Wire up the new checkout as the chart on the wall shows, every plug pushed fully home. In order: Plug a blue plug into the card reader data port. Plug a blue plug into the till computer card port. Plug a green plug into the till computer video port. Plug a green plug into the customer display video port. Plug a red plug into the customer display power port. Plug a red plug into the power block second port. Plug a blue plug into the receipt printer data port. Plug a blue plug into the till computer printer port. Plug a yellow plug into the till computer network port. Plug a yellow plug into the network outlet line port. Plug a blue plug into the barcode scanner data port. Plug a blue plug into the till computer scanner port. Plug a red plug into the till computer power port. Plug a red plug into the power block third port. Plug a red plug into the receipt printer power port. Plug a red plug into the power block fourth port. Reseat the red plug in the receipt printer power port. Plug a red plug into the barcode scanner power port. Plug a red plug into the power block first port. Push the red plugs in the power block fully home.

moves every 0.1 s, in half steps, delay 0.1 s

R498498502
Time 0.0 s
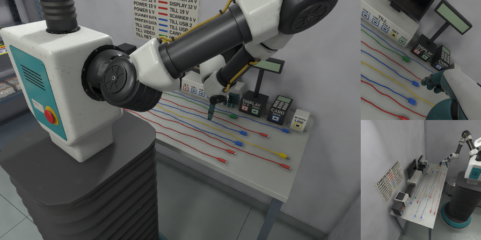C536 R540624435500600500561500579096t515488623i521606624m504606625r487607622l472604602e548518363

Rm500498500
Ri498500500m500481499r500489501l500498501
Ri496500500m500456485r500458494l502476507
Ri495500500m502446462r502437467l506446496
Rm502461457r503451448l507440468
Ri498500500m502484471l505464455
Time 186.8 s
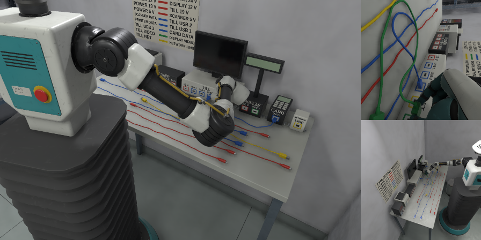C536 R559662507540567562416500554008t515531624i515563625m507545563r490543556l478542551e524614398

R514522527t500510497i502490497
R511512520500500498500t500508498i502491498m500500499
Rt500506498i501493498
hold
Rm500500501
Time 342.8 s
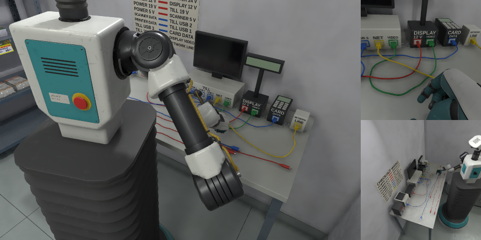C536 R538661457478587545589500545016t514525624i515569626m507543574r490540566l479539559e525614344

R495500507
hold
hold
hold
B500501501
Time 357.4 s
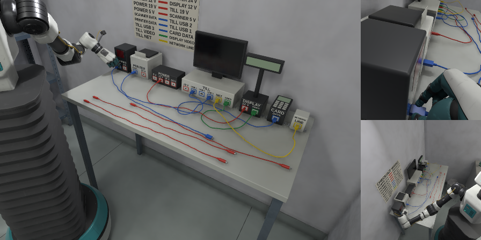C536 R408666618530588536578499437003t514534623i516559626m506545563r490543556l478542551e372617538

R497498495t502508498i501490497
Rt499499500i500501500
Rt499498500i499503500
Rt500496500i500505500
Rt500492500i499508499m500500502r500500503l500498504
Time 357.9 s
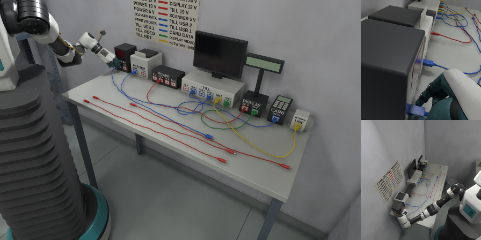C536 R408666618530588537578499438006t514532624i515561626m506545563r490543556l478542551e372619537

Rt501494500i500506499m500499507r500499504l500499503
Rt501498500i500502499m500499505r500498507l501498505
Rl500500503
Rm500499504r499501503l500500503
R499492496r500500502l500500502
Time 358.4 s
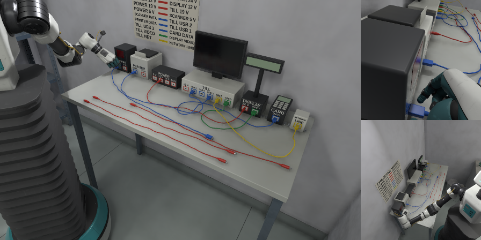C536 R408666618530588537578499438014t515526624i515568625m506543569r490541563l478540556e372619537

R495476491
R494458487498498500500t500498500i500501500m500500502l500500501
R492454476494492497500m500501502r500499501l500500501
R494460466489484494500
R499476461481478493500r500500501
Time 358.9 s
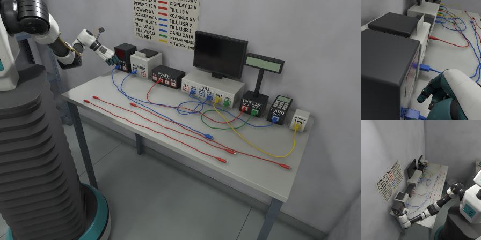C536 R407660616530588536580498439016t515525624i515569625m506542573r490540565l478540558e373621534

R506486465477474490500m500501501
R511494470475470490500l501499501
R511494470477470490500
R510494469477470490500
R508494469477470490500
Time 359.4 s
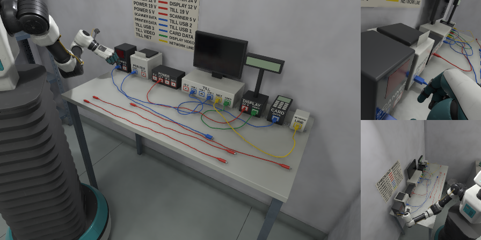C536 R408657607530592526591482462017t515524624i515569625m506544574r490540566l479539560e376628525

R510494469477470490500
R510494469477470490500
R510496469477470490500
R510496469475470490500
R510496469475470490500
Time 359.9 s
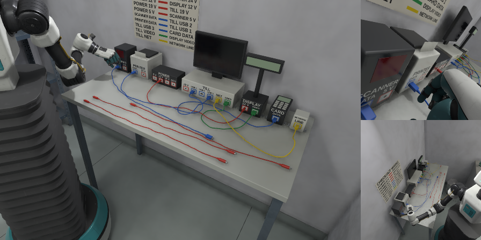C536 R411657598532594514595468495017t515524624i515569625m506544574r490540566l479539560e381635513

R508496469477470490500
R508498469477470490500
R508498469477470490500
R508498469477470490500
R508498469477470490500
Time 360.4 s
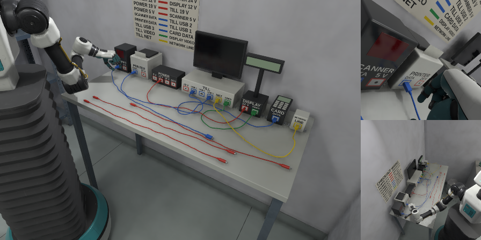C536 R414657591537593505590463524017t515524624i515569625m506544574r490540566l479539560e386637505

R510498469477470490500
R510498469477470490500
R508498469477470490500
R508498469477470490500
R508498469475470490500
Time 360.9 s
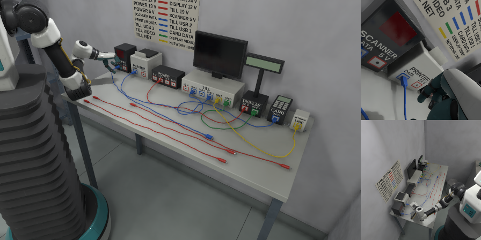C536 R417657582546589496574464557017t515524624i515569625m506544574r490540566l479539560e394639492

R508500469475470490500
R506502468477470492500
R508502469477470492500
R507502471477470490500
R507504471477470490500
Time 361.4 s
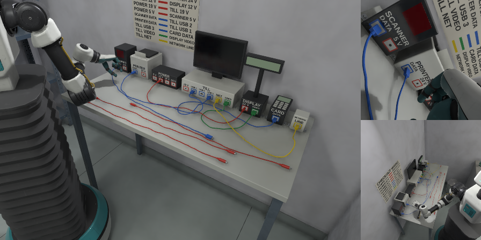C536 R419657574555583492552474581017t515524624i515569625m506544574r490540566l479539560e402638482

R507506471477470490500
R508506469475470490500
R506508468475470490500
R506508468477470490500
R505508470477470492500
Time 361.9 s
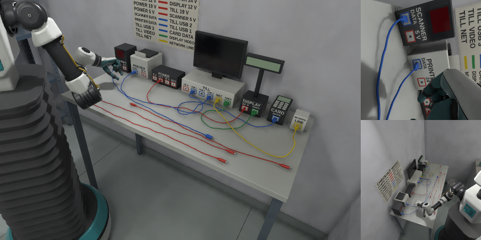C536 R422659567563577491529487595017t515524624i515569625m506544574r490540566l479539560e409635474

R507506473477472492500
R503502482487482494500
R499500494494492497500
hold
hold
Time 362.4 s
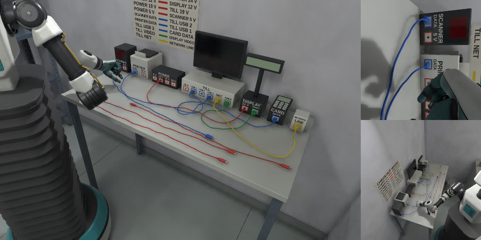C536 R423661562569572493510500600017t515524624i515569625m506544574r490540566l479539560e416630467

R498498502
hold
hold
R498498502
hold
hold
R498498502
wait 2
B499499499
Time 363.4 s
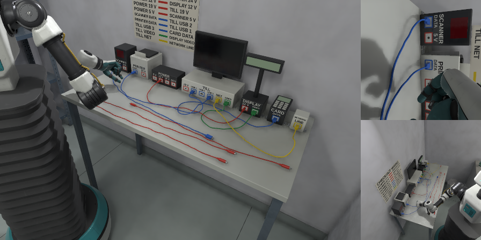C536 R423661562569572493510500600017t515524624i515569625m506544574r490540566l479539560e416630468

B497496496
B495493491
B492489485
B489484480
B486480476
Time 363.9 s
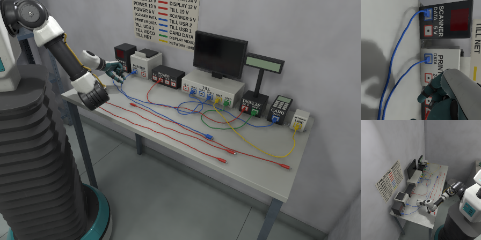C536 R431661558569572491513500599017t515524624i515569625m506544574r490540566l479539560e422630463

B483477472
B480475468
B479472465
B477470462
B475468460
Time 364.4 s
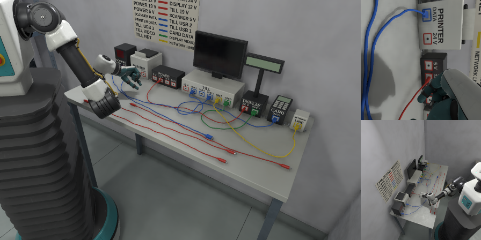C536 R454661543568572484523500597017t515524624i515569625m506544574r490540566l479539560e434630450

B474466457
B474465456
B473465456
B473465456
B474465457
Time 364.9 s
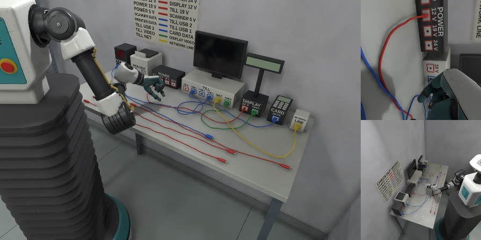C536 R486661514564572473538500592017t515524624i515569625m506544574r490540566l479539560e452630426

B475467458
B475468459
B477470462
B479471465
B481474468
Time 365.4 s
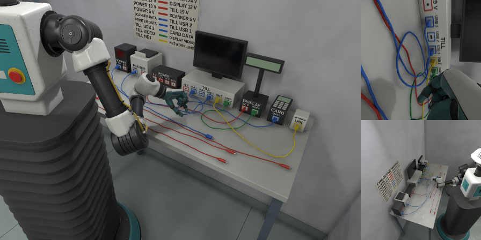C536 R512661482559572464552500586017t515524624i515569625m506544574r490540566l479539560e465631400

B483478472
B486481476
B489485481
B492489486
B494492490
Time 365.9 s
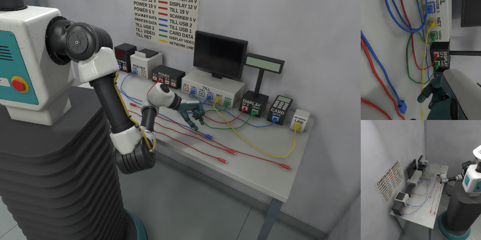C536 R527661459556572458560500580017t515524624i515569625m506544574r490540566l479539560e472631383

hold
hold
hold
hold
hold
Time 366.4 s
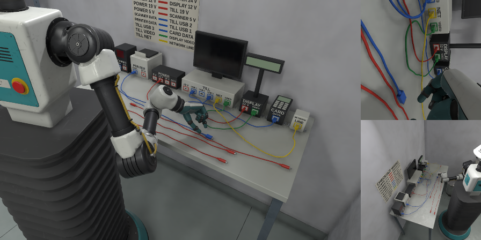C536 R529661456555572457561500579017t515524624i515569625m506544574r490540566l479539560e473631379

hold
R520522512
R537542523500498500500
R537544523
R526534515
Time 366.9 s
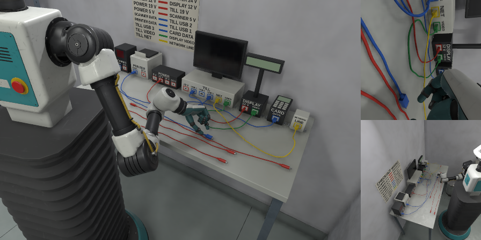C536 R534666458555572458561500579017t515524624i515569625m506544574r490540566l479539560e475631382

R513528506
R506522501t500504500i499496500
R502514500
R500508500i500495500
Rt500503501i501495500
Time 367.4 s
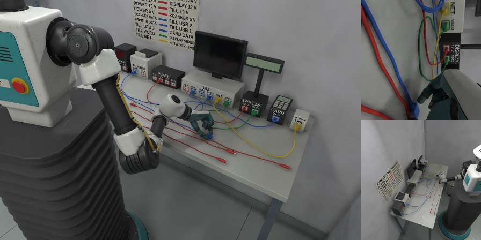C536 R537673459555572458561500579013t515527624i515567625m506544574r490540566l479539560e474632384

Ri501495500
Rt501504500i501494500
Rt501506500i501493500
Rt501506500i501493500
Rt501503500i501492499
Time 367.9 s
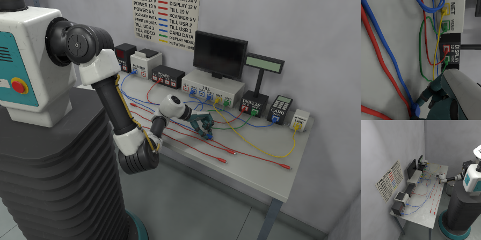C536 R537673459556572458560500580006t514531625i515561627m506544574r490540566l479539560e474632384

Rt502508498i502489497m500500499r500500499l500500499
Rt502516495i503482494m500500497r500500497l500500498
Rt503521493i504478491l501500497
Rm500500497r500500497
Rm500500497r500500497l501501497
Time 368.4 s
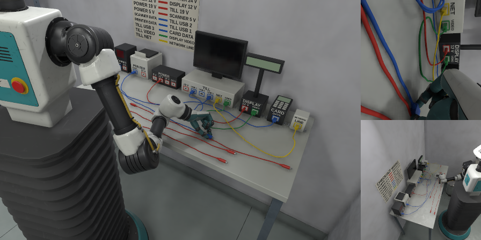C536 R537673459556572458560499580004t514533625i515559627m506544572r490540564l479539558e474632384

Rm500500497
Ri504479492m500500497r500500497l500500498
R498490500m500500497l500500498
R496468499500498502500m500500497r500500497l500500498
R494452511500490500500
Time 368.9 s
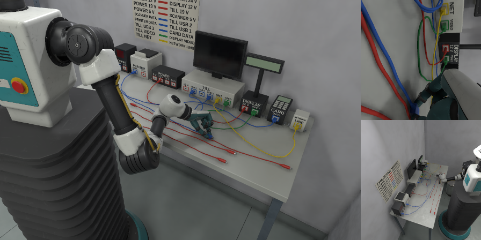C536 R537670459555572458560500580003t513533625i519558627m506544566r491540559l479540553e476631383

R491450529500476500500t503514496i499484494m500500497r499501498l500501498
R489460541502466500500t503510497i498489496
R488468545502460500500m500501498l500501499
R488474547502460500500r500502499l500501500
R487478549502458500500
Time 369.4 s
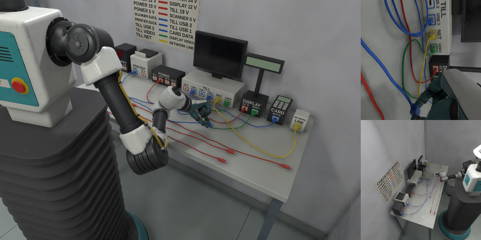C536 R535661469565572476535499593005t513532625i516558626m506545563r490541557l478541552e482626379

R487482549502458502500t502513497i502487496l500501500
R487484549502460502500t501515496i502485495
R487488549504460501500t501517495i502483494
R487494551504460501500t502518494i503481493
R489496551502458500500t503520494i504479492l500500499
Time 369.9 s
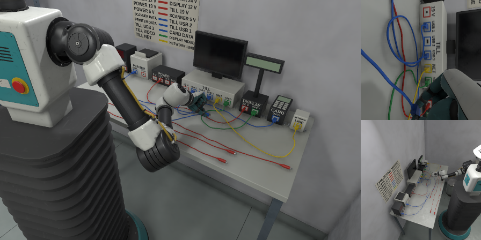C536 R533658480568573499504497600004t512532625i516558626m506545563r490543556l478542551e489621378

R489496553502458502500
R489496551504458503500t504520494
R489498551504460503500t506519494
R491498551502460500500
R489498553502460500500t509518494
